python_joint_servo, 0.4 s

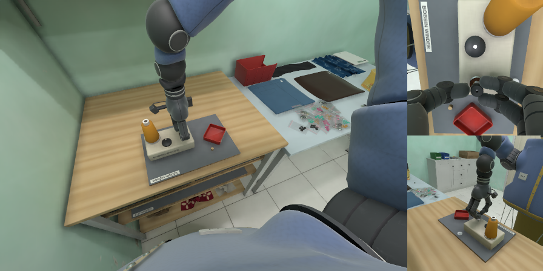R joints 134 18 -125 133 -48 18 -166, 523 -25 95, 1 0 -100, 100 10 1, 14, tips 0 -20 159, 15 16 160, -15 16 160. Torso joints 515. Camera 128 -20 546, 61 -14 -78, -23 -97 0
arm.servo_j([2.344, 0.308, -2.184, 2.326, -0.846, 0.317, -2.903])
arm.gripper.move(0.014)
arm.move_thumb(0.000, -0.020, 0.159)
arm.move_index(0.015, 0.016, 0.160)
arm.move_middle(-0.015, 0.016, 0.160)
torso.move(0.515)

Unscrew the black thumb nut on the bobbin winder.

arm.servo_j([2.299, 0.328, -2.129, 2.322, -0.909, 0.312, -2.138])
arm.gripper.move(0.029)
arm.move_thumb(0.000, -0.026, 0.159)
arm.move_index(0.015, 0.024, 0.160)
arm.move_middle(-0.015, 0.026, 0.160)
